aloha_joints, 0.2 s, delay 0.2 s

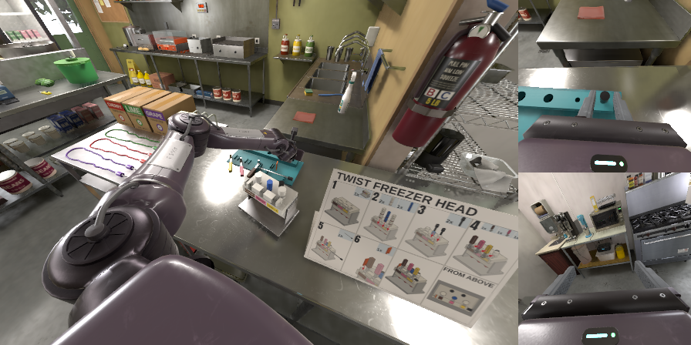R joints 159 7 52 133 77 -14 -14, 111 -656 451, 49 -83 -26, -87 -43 -24, 110. L joints 87 47 -110 73 -26 -29 -62, 744 360 91, 76 20 -61, 21 -98 -6, 32. Torso joints 789. Base. Head 40 44. Camera 117 53 614, 55 47 -69, 65 -76 0
[1.516, 0.824, -1.914, 1.274, -0.455, -0.500, -1.083, 0.29, 2.783, 0.129, 0.910, 2.321, 1.351, -0.249, -0.242, 1.00, 0.789, 0.000, 0.000, 0.000, 0.702, 0.765]

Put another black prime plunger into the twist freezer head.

[1.499, 0.792, -1.937, 1.228, -0.408, -0.501, -1.093, 0.29, 2.786, 0.131, 0.909, 2.321, 1.352, -0.250, -0.245, 1.00, 0.789, 0.000, 0.000, 0.000, 0.700, 0.765]
